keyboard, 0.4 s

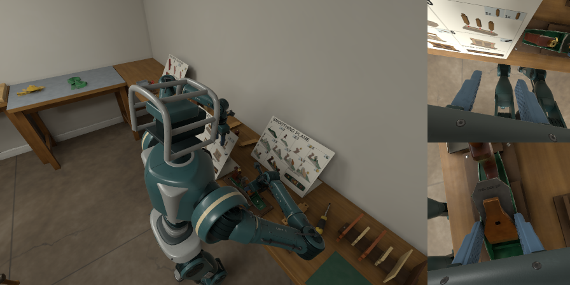R 198 901 693, -30 86 41, 83 2 56, 45. L 33 704 849, -1 100 1, 49 1 -87, 50. Base. Camera 1826, 0 65 76, 100 0 0

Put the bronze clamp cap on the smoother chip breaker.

R> a2 f3 w2 x10
